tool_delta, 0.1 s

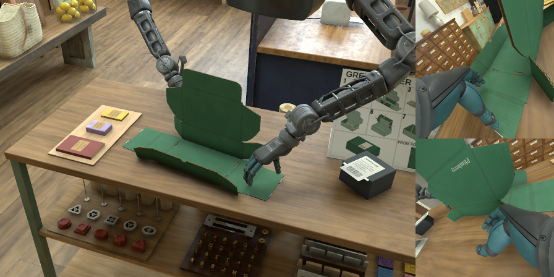R -7 866 1433, 85 49 -18, -34 27 -90, 42, tips 15 18 124, 21 75 125, 4 75 125, -13 75 122. L 179 895 1109, -3 100 5, 94 1 34, 93, tips 15 7 125, 21 -101 125, 4 -101 125, -13 -102 122. Base. Camera 1776, 1 57 82, 100 -1 0

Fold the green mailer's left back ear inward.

R477493467507496504501t500500500 L503492499499500518499t500500500i500500500m500500500r500501500 B500500500
